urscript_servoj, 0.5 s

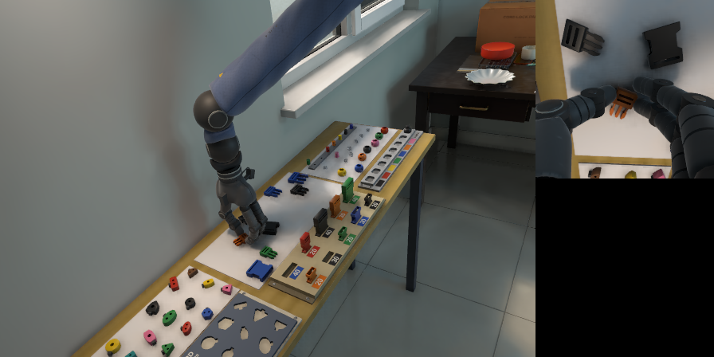R joints 85 22 -123 68 -56 7 -37, 891 -206 25, 0 -1 -100, -100 4 0, 20, tips 0 -22 176, 15 19 177, -15 22 178. Torso joints 867. Base. Camera 304 387 691, 53 -66 -53, -83 -54 -16
servoj([1.4821, 0.3793, -2.1520, 1.1868, -0.9785, 0.1279, -0.6539])
rq_move(221)
set_thumb([0.000, -0.022, 0.176])
set_index([0.015, 0.019, 0.177])
set_middle([-0.015, 0.022, 0.178])
set_torso([0.867])
set_base([0.000, 0.000, 0.0000])

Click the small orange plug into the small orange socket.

servoj([1.4825, 0.3802, -2.1514, 1.1898, -0.9790, 0.1266, -0.6522])
rq_move(225)
set_thumb([0.000, -0.022, 0.177])
set_middle([-0.015, 0.020, 0.178])
set_base([0.000, 0.000, 0.0002])
